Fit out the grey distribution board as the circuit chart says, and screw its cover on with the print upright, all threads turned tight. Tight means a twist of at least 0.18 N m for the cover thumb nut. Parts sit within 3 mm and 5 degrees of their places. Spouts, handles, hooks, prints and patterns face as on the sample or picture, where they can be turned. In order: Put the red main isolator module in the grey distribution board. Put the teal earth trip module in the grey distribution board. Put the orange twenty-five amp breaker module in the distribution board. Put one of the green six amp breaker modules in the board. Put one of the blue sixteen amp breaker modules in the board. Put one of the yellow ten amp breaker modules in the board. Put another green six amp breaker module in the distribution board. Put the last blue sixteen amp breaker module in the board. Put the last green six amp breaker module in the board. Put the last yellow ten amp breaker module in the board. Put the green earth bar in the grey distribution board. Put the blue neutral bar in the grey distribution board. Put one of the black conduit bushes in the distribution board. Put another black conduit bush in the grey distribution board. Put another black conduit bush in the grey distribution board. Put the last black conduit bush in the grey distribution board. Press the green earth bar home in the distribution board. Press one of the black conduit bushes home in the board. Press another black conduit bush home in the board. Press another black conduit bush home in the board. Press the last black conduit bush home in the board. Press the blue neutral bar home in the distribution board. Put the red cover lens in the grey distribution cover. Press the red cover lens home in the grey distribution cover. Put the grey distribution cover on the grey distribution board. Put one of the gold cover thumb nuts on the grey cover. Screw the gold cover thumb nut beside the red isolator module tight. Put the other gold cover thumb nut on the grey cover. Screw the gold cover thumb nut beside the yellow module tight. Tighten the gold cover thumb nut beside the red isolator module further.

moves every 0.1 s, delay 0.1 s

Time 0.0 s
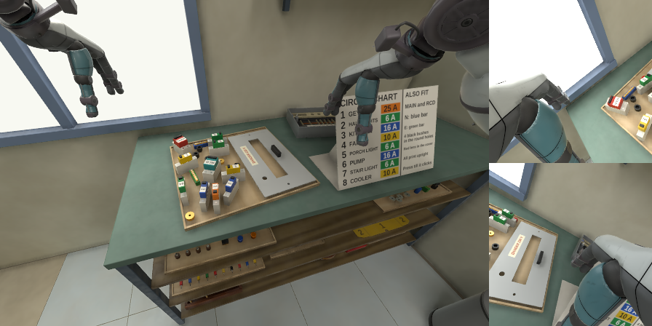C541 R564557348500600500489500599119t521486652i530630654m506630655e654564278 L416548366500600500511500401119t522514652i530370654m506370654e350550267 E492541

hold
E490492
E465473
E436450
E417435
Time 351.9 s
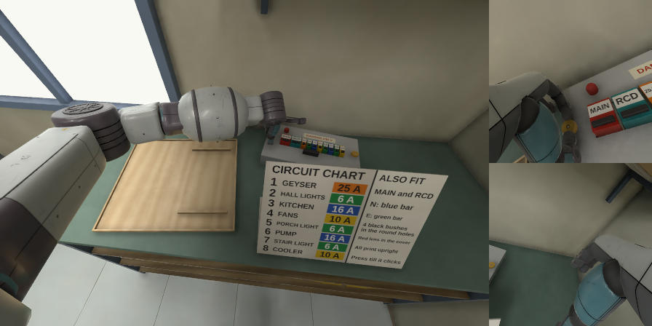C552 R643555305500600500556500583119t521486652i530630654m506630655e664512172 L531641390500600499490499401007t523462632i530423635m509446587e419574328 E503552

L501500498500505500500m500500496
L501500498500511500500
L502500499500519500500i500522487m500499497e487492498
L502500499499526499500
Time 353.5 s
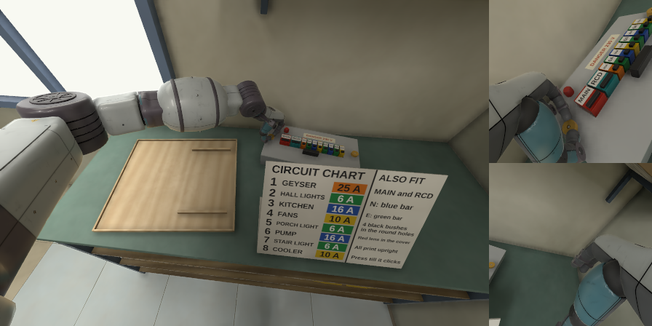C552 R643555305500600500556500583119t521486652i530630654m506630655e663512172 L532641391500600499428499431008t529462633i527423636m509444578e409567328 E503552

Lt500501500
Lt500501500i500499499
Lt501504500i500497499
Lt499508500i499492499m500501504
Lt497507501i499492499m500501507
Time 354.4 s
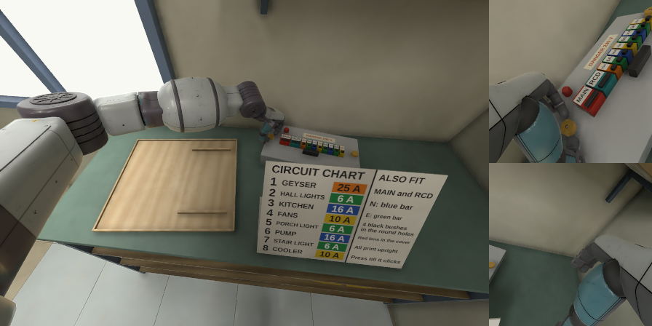C552 R643555305499600500556500583119t521486652i530630654m506630655e663512172 L532641390500600499428499431021t525471633i525413635m509445587e409567328 E503552

Lt499500500m500500503
hold
L500500500500499500500
L500500500500493500500
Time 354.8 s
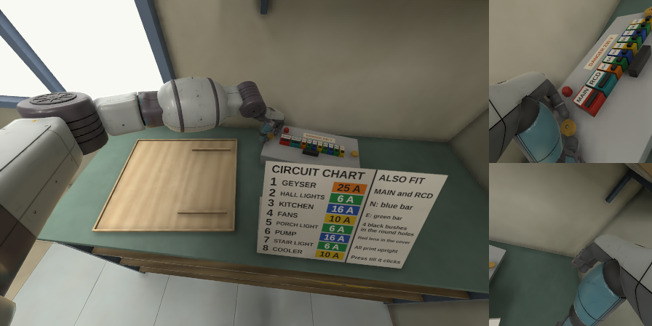C552 R643555305500600500556500583119t521486652i530630654m506630655e663512172 L532641390500600499428499431020t524471633i525413635m509446593e409567328 E503552

L499500499500486500500e502502500
L499500499500478500500
L499499500500474500500
L500500499500476500500
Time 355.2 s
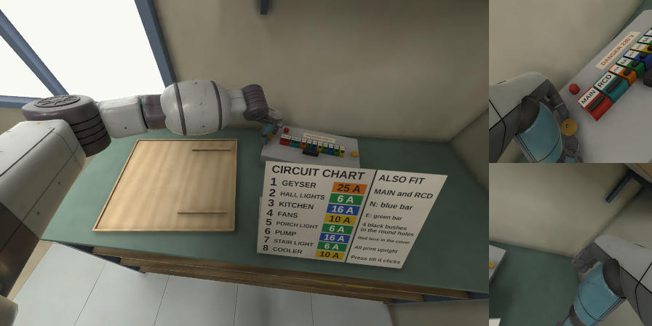C552 R643555305500600500556500583119t521486652i530630654m506630655e663512173 L531641390500600498447499415020t524471633i525413635m509446593e410569328 E503552

L500500500501482501500e510504503
L501501499501490501500
hold
hold
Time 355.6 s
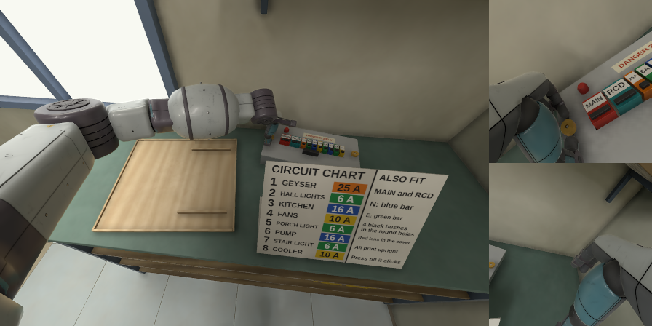C552 R643555305499600500556500583119t521486652i530630654m506630655e663512172 L531641390500600499467499406020t524471633i525413635m509446593e413571328 E503552

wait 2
Lt500499500i500502500
Lt500495500i501505500
L499500501t500492500i501508500
Lt500489500i501510500
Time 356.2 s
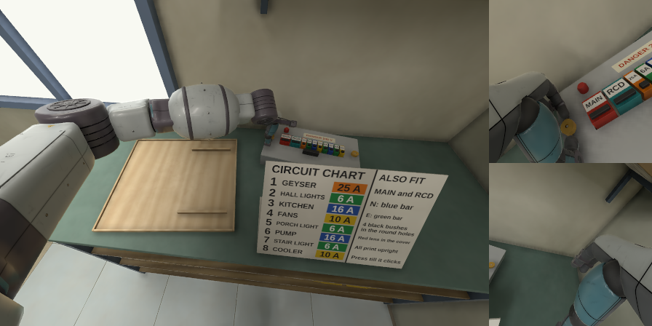C552 R643555305499600500556500583119t521486652i530630654m506630655e663512172 L531641390500600499467499406018t524469633i525416635m509446593e413571328 E503552

Li501505500
Lt500501500i500501499
Lt501498497i502508496m500500498
Lt501489493i503517491m500501496
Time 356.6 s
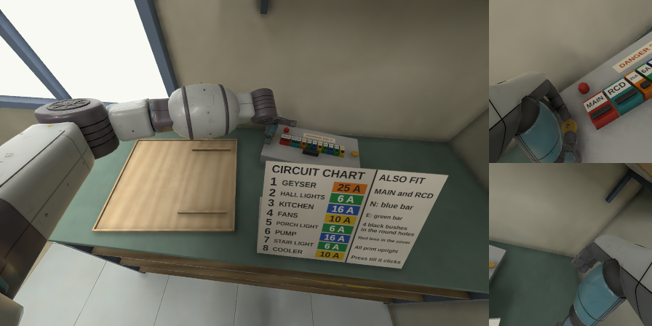C552 R643555305500600500556500583119t521486652i530630654m506630655e663512172 L531641390500600499467499406008t524462634i526421636m509446593e413571328 E503552

Lt502482490i504522487
Li504520488m500500496
Lt502479490i503523488m500500496
Lm500500496
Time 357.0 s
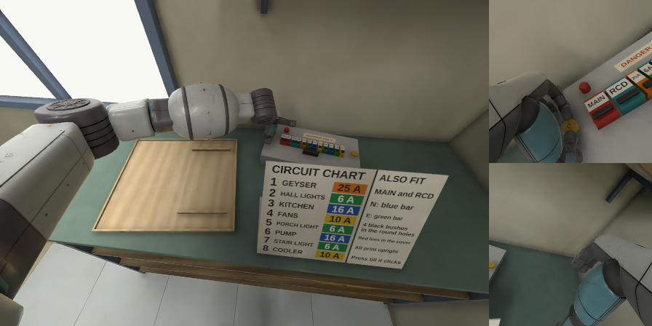C552 R643555305500600500556500583119t521486652i530630654m506630655e663512172 L531641390500600499467499405007t526462632i530424635m509446588e413571328 E503552

L500500499500502500500m500500496
L500500499500507500500m500500496
L500500499500514500500
L500500499500522500500i505523486m500499497
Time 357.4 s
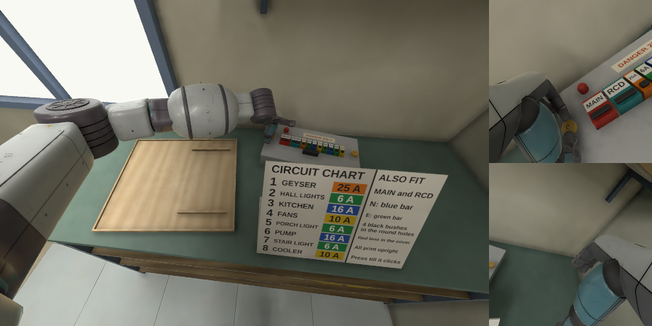C552 R643555305499600500556500583119t521486652i530630654m506630655e663512172 L531641390500600499463499407007t524462633i526423636m509446583e413571328 E503552

L500500499500526500500e490489499
L501501499500524500500
L501501498500519499500i505524486m500499498
L501501498500512499500
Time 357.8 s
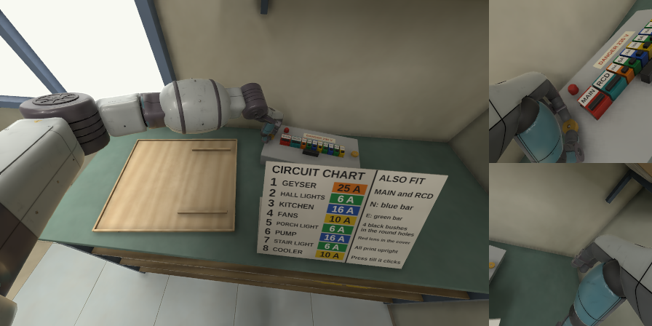C552 R643555305500600500556500583119t521486652i530630654m506630655e663512172 L531641391499600499435499424007t528462633i526423636m509445580e410568328 E503552

hold
hold
hold
Lt498489496i502513494
Lt500499500i500501500
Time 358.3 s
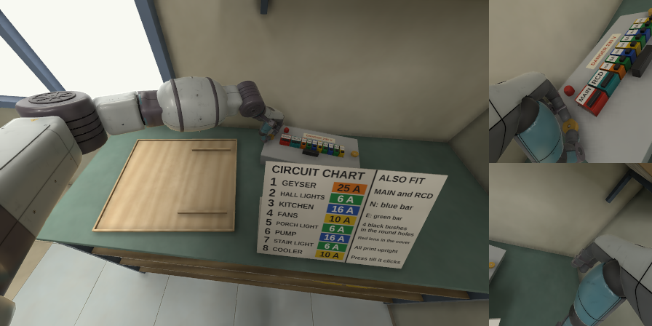C552 R643555305499600500556500583119t521486652i530630654m506630655e663512172 L531641391500600499429499430008t529462633i526423636m509444578e409567328 E503552

Lt500501500i500499500
hold
L501501498t500501500
Lt500502500i500500499
Lt500506501i500496499m500500501
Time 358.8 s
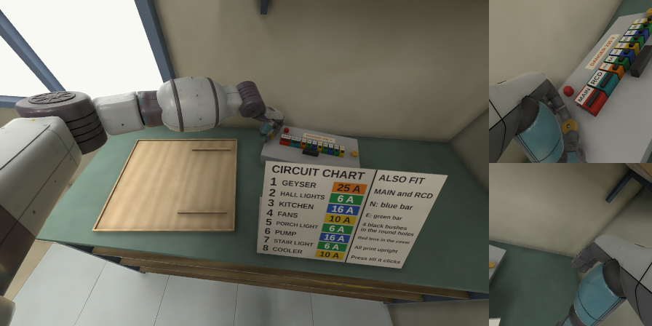C552 R643555305500600500556500583119t521486652i530630654m506630655e663512172 L531641391500600499428499430010t529463633i526421637m509444578e409567328 E503552

Lt498509501i499491499m500501506
Lt497506500i499491499m500500507
Lt496501500i499496500m500500507
Li500501500m500500507
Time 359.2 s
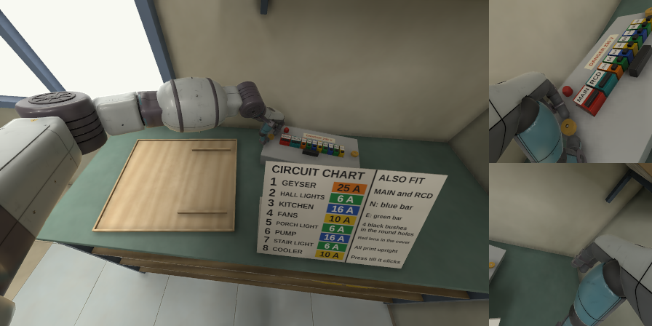C552 R643555305499600500556500583119t521486652i530630654m506630655e663512173 L531641390500600499428499431022t527471633i525412635m509445583e409567328 E503552

Lm500501506
Lm500501505
hold
hold
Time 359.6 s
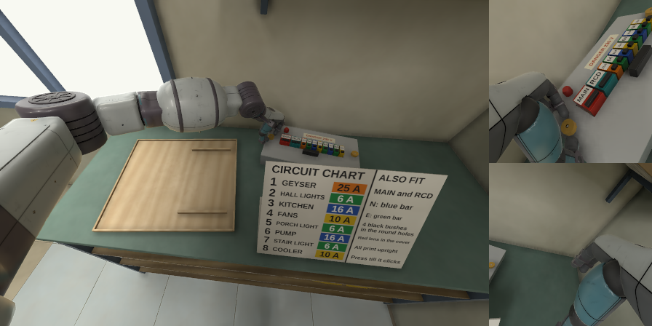C552 R643555305500600500556500583119t521486652i530630654m506630655e663512172 L531641390500600499428499431020t525470633i525413635m509446591e409567328 E503552

L500497500t500504500i500496500
L500494500t499507502i499493502
L500488500t497510508i498491508
L500484500t495510513i497493511
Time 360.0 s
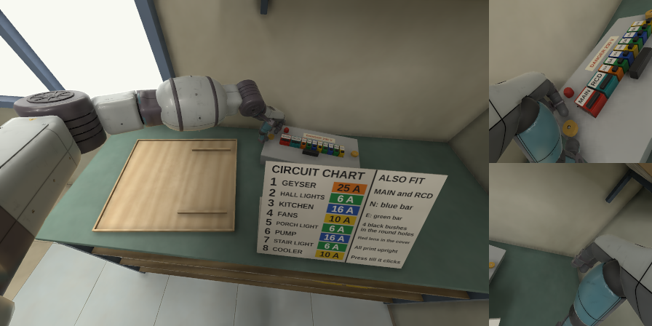C552 R643555305499600500556500583119t521486652i530630654m506630655e663512172 L531639390500600499428499431028t524475635i524408637m509446593e408567328 E503552

L500483500t498509514i498495513e499488503
L500482500t500505509
L500472499i499496505
L498461497
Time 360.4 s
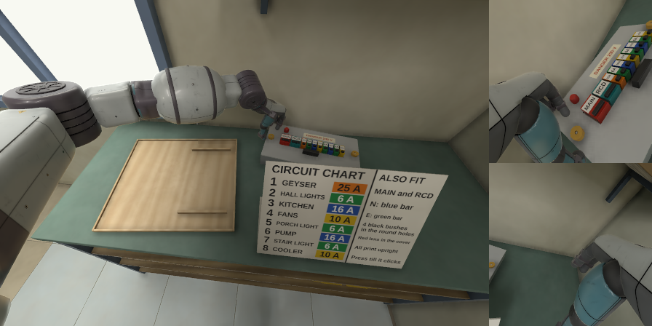C552 R643555305499600500556500583119t521486652i530630654m506630655e663512172 L531631390500600499428499431042t521486651i522400652m509446593e408562328 E503552

L494456490e489476499
L490460481t500502501i500499500e483476496
L487473475
L485489473
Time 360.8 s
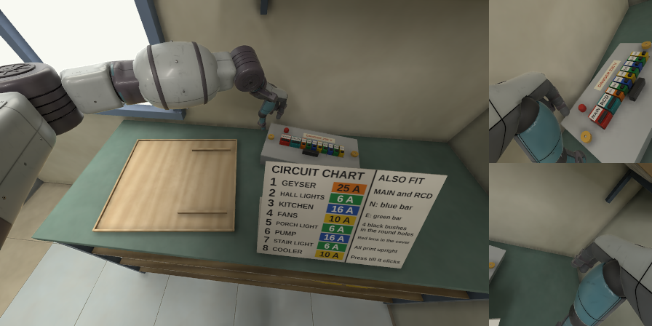C552 R643556305499600500556500583119t521486652i530630654m506630655e663512173 L528614385500600500428500431045t522487652i521397653m509446593e402553328 E503552

L488498479
L493501487
L497502494
hold
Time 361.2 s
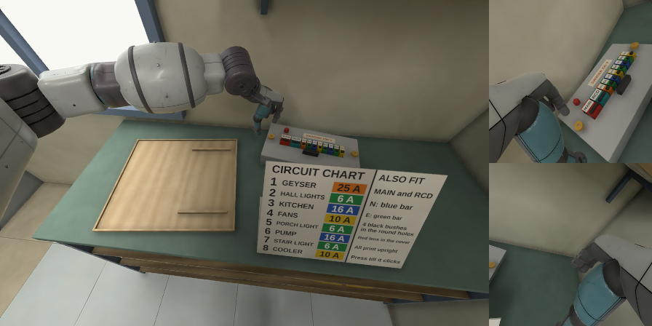C552 R643555305499600500556500583119t521486652i530630654m506630655e664512173 L524613377500600499428500431046t522488652i521397653m509446593e395553325 E503552

hold
hold
hold
hold
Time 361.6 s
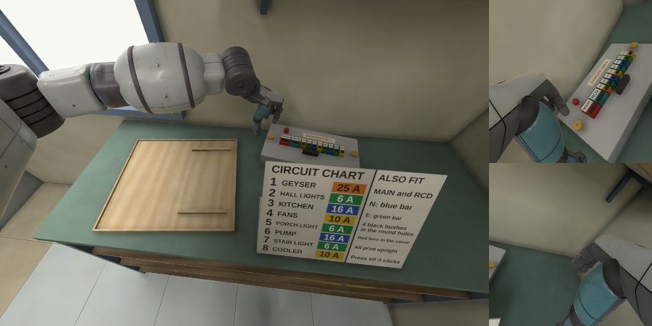C552 R643555305499600500556500583119t521486652i530630654m506630655e663512173 L524613377500600499428499431046t522488652i521397653m509446593e395553325 E503552

hold
hold
hold
hold
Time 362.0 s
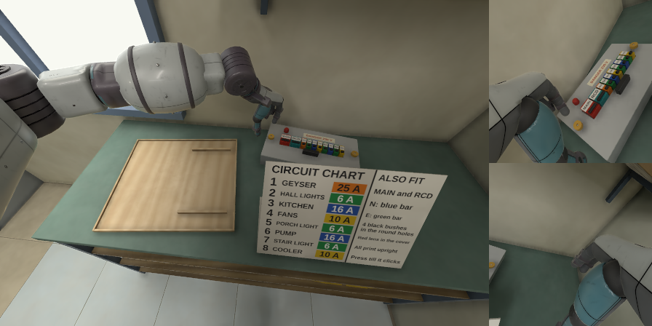C552 R643555305500600500556500583119t521486652i530630654m506630655e663512173 L524613377500600499428499431046t522488652i521397653m509446593e395553325 E503552

hold
hold
hold
hold
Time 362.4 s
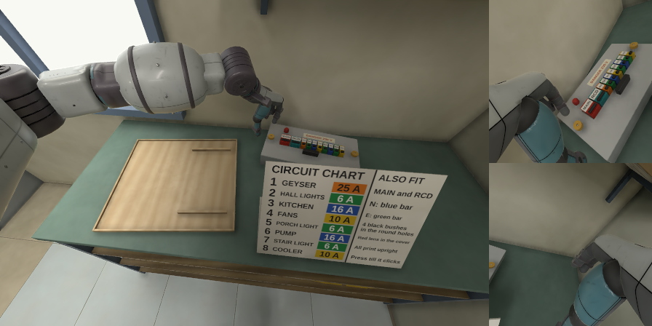C552 R643556305499600500556500583119t521486652i530630654m506630655e663512173 L524613377500600499428499431046t522488652i521397653m509446593e395553325 E503552

done
